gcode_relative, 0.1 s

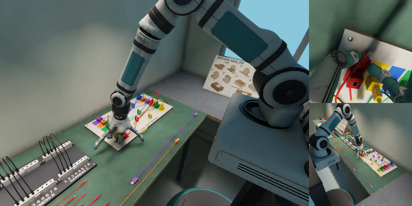R 569 129 790, 11 3 -99, 79 -61 7, 84, tips 0 -12 149, 111 -36 130, 9 19 142, -69 95 129, -110 -36 131. Base. Camera 162 532 1367, 41 -74 -54, -85 -52 7

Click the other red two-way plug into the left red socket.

G91 G1 X0.0 Y0.0 Z0.0 A0.0 B0.0 C0.0 S87.0
M100 (thumb) 0.0 -3.0 0.0
